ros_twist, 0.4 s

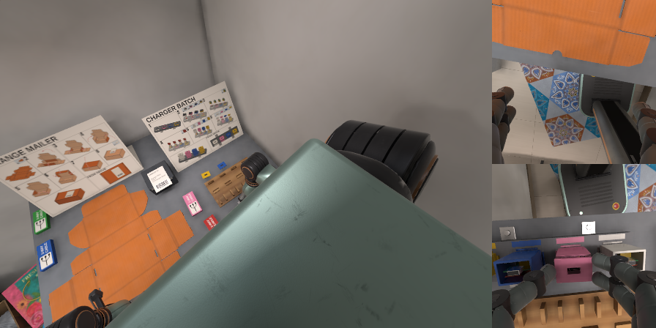R 261 -241 85, -10 10 -99, 14 99 9, 39, tips 0 -29 145, 12 28 146, -12 27 146. L 251 268 141, 0 0 -100, 0 -100 0, 126, tips 0 75 145, 12 -74 147, -12 -74 147. Base. Camera 103 -51 816, 36 -35 -87, -69 -72 0

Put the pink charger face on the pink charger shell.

right_twist: {linear: {x: -0.002, y: 0.004, z: -0.009}, angular: {x: -0.20, y: -0.24, z: 0.00}}
right_gripper: {position: 0.024}
right_thumb: {thumb_x: 0.000, thumb_y: 0.000, thumb_z: 0.000}
right_index: {index_x: 0.000, index_y: 0.000, index_z: 0.000}
right_middle: {middle_x: 0.000, middle_y: 0.000, middle_z: 0.000}
left_twist: {linear: {x: -0.001, y: 0.001, z: 0.000}, angular: {x: 0.00, y: 0.00, z: 0.00}}
left_gripper: {position: 0.126}
left_thumb: {thumb_x: 0.000, thumb_y: 0.000, thumb_z: 0.000}
left_index: {index_x: 0.000, index_y: 0.000, index_z: 0.000}
left_middle: {middle_x: 0.000, middle_y: 0.000, middle_z: 0.000}
cmd_vel: {linear: {x: 0.000, y: 0.000}, angular: {z: 0.000}}
